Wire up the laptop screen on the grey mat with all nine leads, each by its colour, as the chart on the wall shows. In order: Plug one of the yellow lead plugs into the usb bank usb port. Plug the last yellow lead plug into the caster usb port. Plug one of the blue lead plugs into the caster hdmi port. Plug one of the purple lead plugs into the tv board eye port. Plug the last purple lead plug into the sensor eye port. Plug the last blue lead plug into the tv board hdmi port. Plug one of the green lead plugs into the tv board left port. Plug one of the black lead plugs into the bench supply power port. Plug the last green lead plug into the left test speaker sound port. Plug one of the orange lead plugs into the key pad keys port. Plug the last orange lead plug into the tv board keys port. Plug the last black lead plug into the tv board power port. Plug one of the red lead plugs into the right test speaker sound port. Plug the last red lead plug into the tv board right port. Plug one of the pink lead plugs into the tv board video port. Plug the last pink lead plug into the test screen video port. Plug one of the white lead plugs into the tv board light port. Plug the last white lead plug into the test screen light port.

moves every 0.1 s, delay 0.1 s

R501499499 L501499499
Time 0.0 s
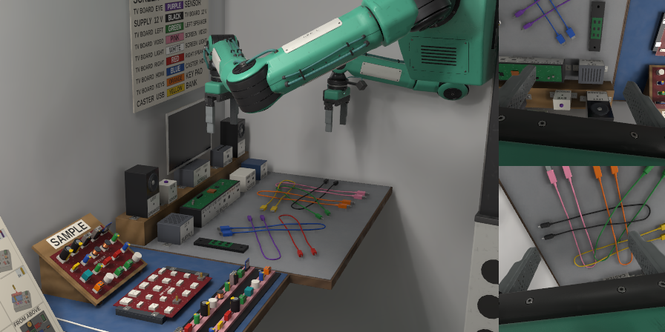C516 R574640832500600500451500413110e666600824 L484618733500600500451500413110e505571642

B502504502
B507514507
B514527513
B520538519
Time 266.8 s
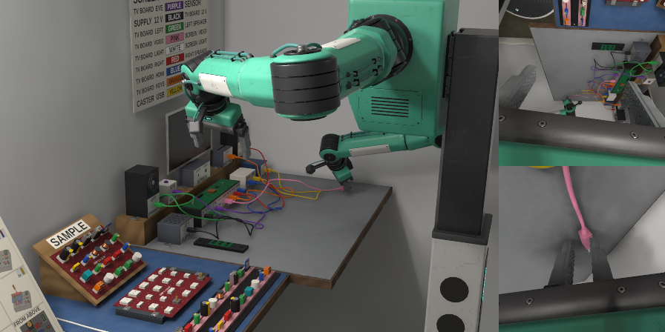C516 R586696846532578553465457583020e650628779 L488606632516586548412490546110e524549524

R501501502
R501502504
R500502505
R500503505e498497505
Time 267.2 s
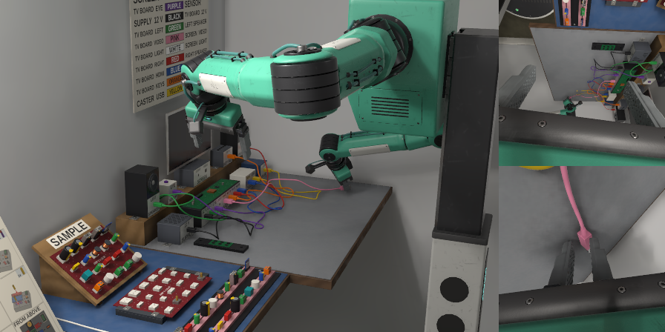C516 R586696846532578554465457583020e650628779 L488606632516586549412490546110e524549524

R500503505e498497505
R501503504e498499503
R501503502e498501501
Re499501500
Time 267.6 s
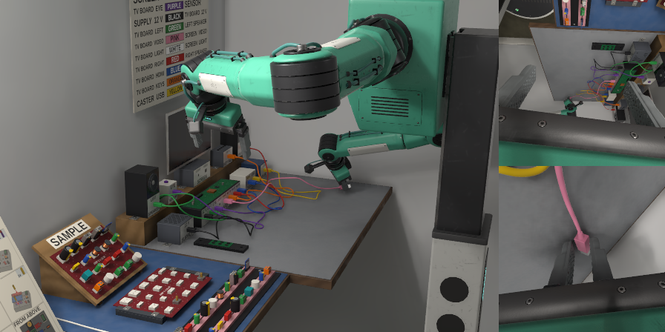C516 R585697848532578554465457583020e649627781 L488606632516586548412490546110e524549524

hold
hold
R501502500499499500500
R501502501499499500497
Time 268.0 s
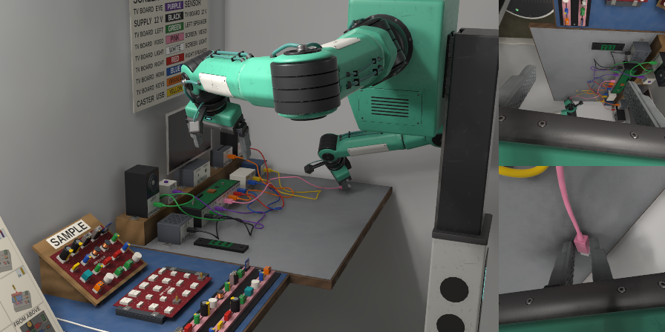C516 R585697849532578553465457583019e649627781 L488606632516586548412490546110e524549524

R501502502498500499500
R500501503497500499500
R500501503495500498500
R500501503494500497500
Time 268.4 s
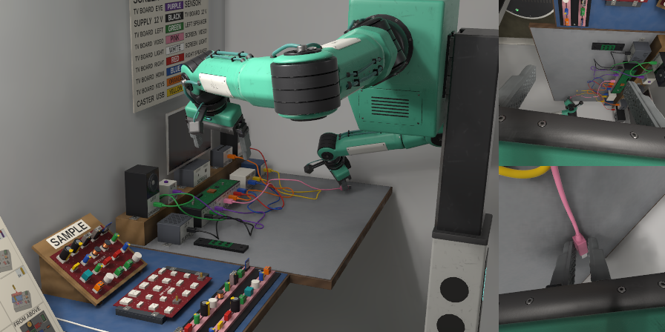C516 R585697849533580550464461585016e648627781 L488606632516586549412490546110e524549524

R501501502496500498500
hold
hold
R502499501502502501506
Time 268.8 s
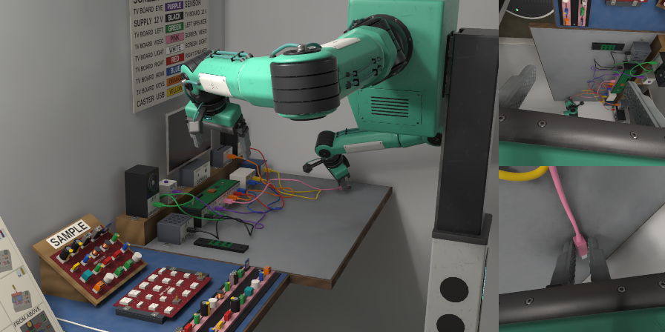C516 R585697849535582546463466587016e646627783 L488606632516586548412490546110e524549524

R502497500504503502500
R503495499506502503500
R504493498508500504496
R504495496509500504500
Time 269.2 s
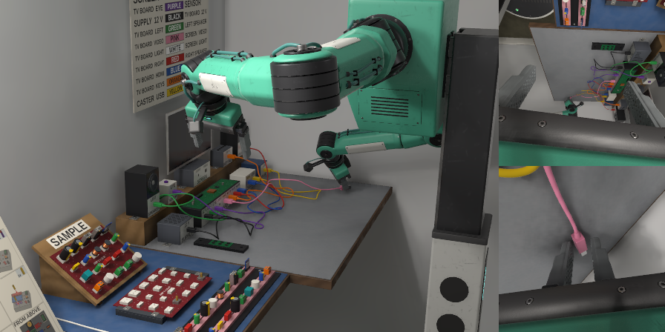C516 R586696849534579551467459585022e647627781 L488606633516586548412490546110e524549524

R504498496508500503500
R503500496505500502500
R502501497
R501502498
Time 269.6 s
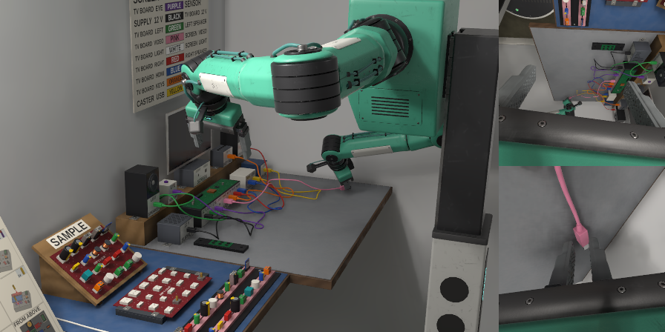C516 R587695847530575558469450581018e651628778 L488606632516586548412490546110e524549524

R501503499
hold
R501502500
hold
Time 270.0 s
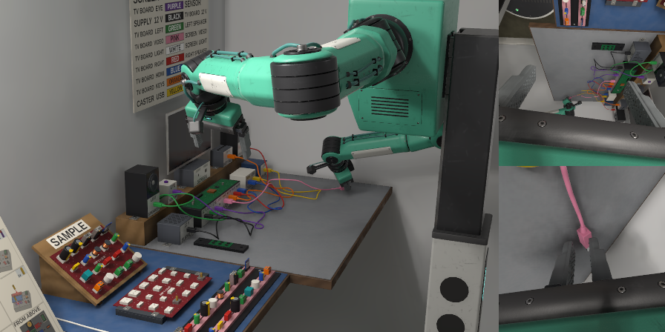C516 R587696847531575558469450581018e651628777 L488606632516586548412490546110e524549524

hold
hold
R500501501
R500502503
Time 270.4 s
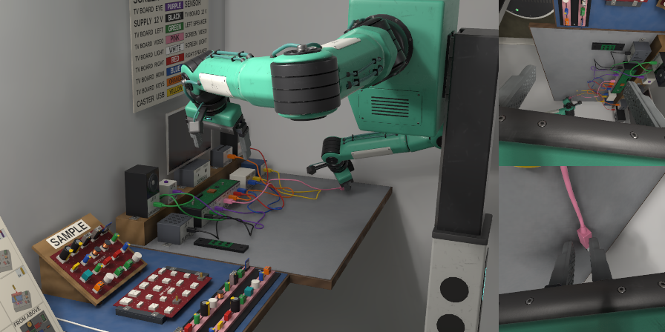C516 R587696847531575559469450581018e651628777 L488606632516586548412490546110e524549524

R499502504
R499502505
R499502504
R500502503e498498505
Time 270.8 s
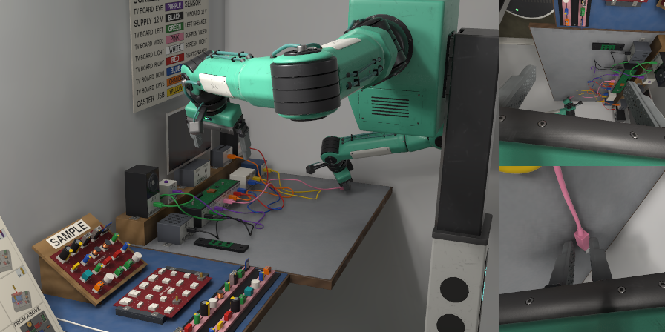C516 R586696849531575559469450581019e650628778 L488606632516586549412490546110e524549524

R500503503
hold
hold
hold
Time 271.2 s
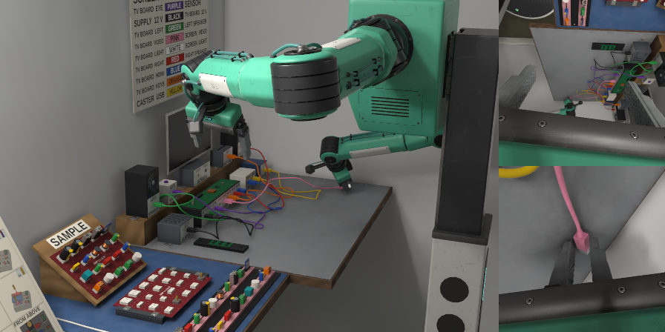C516 R586696849531575559469450581019e649628779 L488606632516586549412490546110e524549524

R501502501496499498500
R501502501493499497500
R501502501493500498500
R501502500494501498500
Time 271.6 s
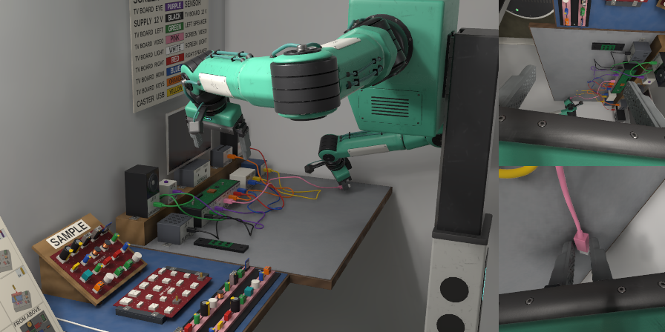C516 R586697850532577555467455583019e648627780 L488606632516586548412490546110e524549524

hold
hold
hold
R501501500499500500496
hold
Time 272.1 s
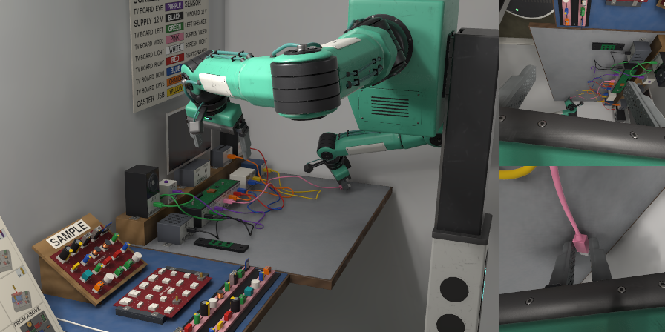C516 R586697850534579551466459585018e647627781 L488606632516586548412490546110e524549524

R501501500500500500497
hold
R501501500498500500500
R501502501494500498500
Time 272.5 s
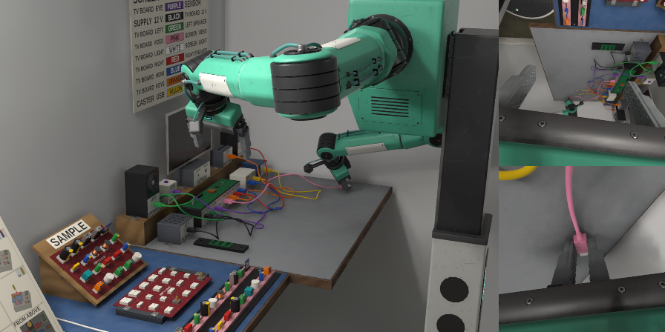C516 R586697850534579551466459585015e647627782 L488606632516586548412490546110e524549524

R500502501494500498500
R501501501497500499500
R501501500
hold
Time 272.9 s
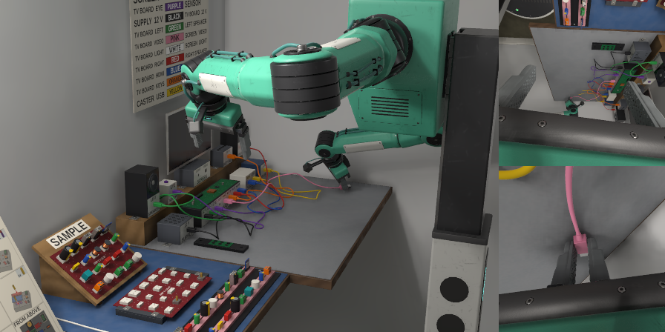C516 R586697850536581546465466587015e645627783 L488606632516586548412490546110e524549524

hold
R501501500500500500493
R501501500500500500493
R501501500500500500493
R501499500
R500489500499498500500
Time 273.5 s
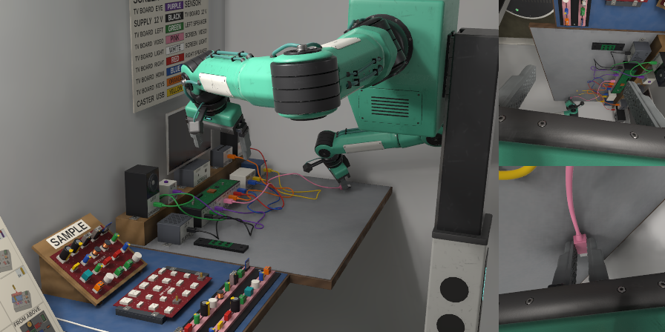C516 R586697850536581546465466587013e645627783 L488606632516586548412490546110e524549524

R497477500499495500500
R488468498498485499500e513483515
R479464496497475498500e515476521
R472464493497470497500e511475523
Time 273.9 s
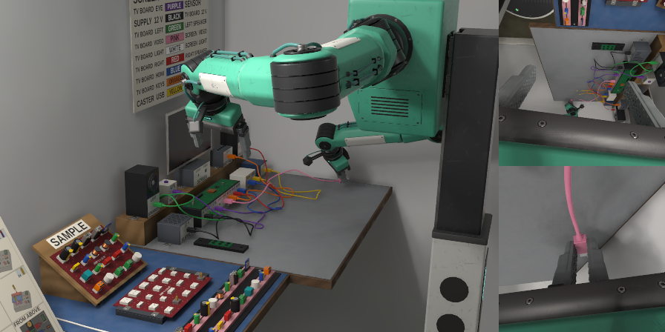C516 R583689850531582548456468584013e649623786 L488606632516586548412490546110e524549524

R466469488497469497500e505477522
R461476482497469496500e498482521
R457481478497469496500e492486520
R455483476498468496500e488488519
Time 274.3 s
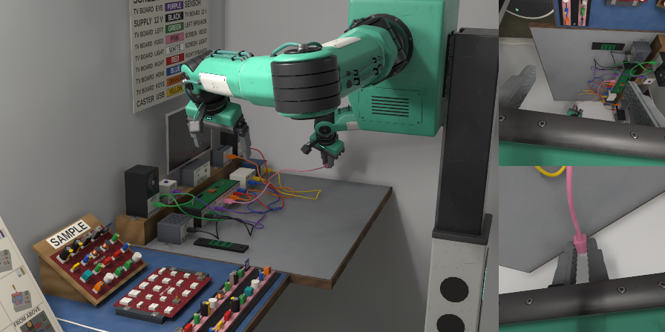C516 R568676845511583555421474556013e652614796 L488606632516586548412490546110e524549524

R455483475498468496500e485489518
R455485475499469496500e482491517
R455486476500469496500
R454488476500468496500
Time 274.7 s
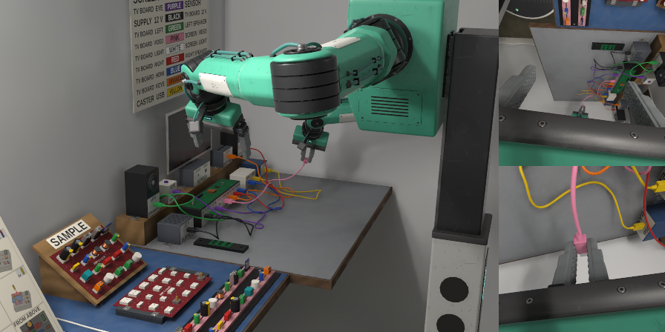C516 R548669835491584553403481512013e645609804 L488606632516586548412490546110e524549524

R453491476500468496500
R452493476501468496500
R452496477502469497500
R452498477502469497500
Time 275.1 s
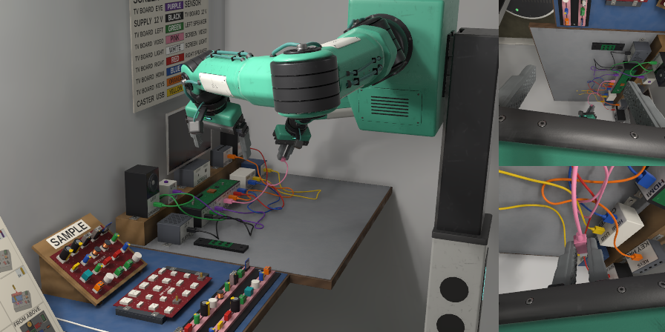C516 R527665824473585545407489465013e634609808 L488606632516586548412490546110e524549524

R452499476502468497500
R452499477503468498500
R452500478504469498500
R453504482504472499500e462503501
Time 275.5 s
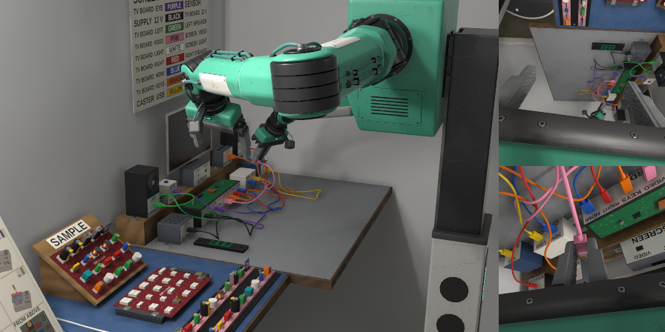C516 R505664815458585532433495426013e620611810 L488606632516586548412490546110e524549524

R455509488503477499500
R462514497501486500500
R468518504500494500500
R476518508
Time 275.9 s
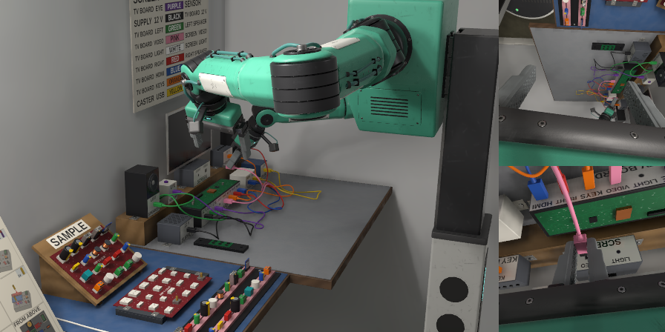C516 R485669810451585520462500408013e605613809 L487606632516586548412490546110e524549524

R482514507
R491507504
hold
hold
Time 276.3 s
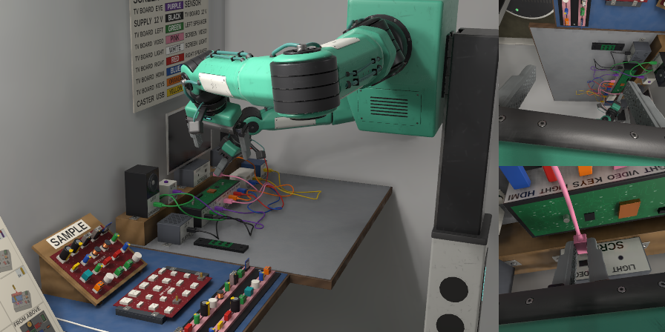C516 R476675812451585520463500407013e596616806 L487606632516586548412490546110e524549524

hold
hold
R500499501
R498498502
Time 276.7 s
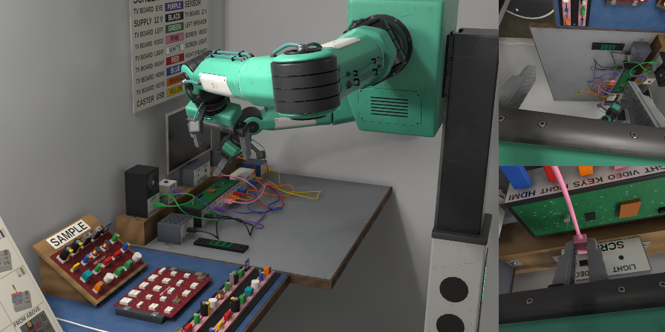C516 R477675812451585520463500407013e596616806 L488606632516586548412490546110e524549524

R497497503
R497497503
R497496503
R497496504500500499500
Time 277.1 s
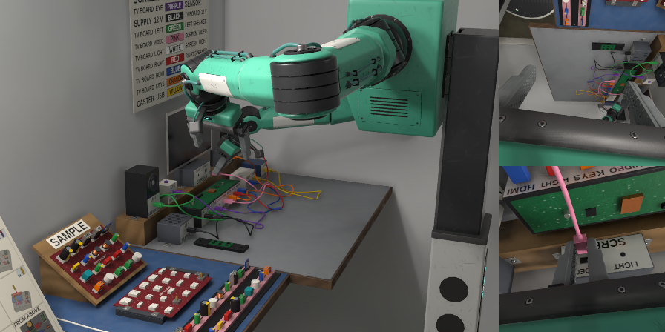C516 R475674814451585520463500407013e595615806 L488606632516586548412490546110e524549524

R497497503
R497499502
R496500502
R496499503
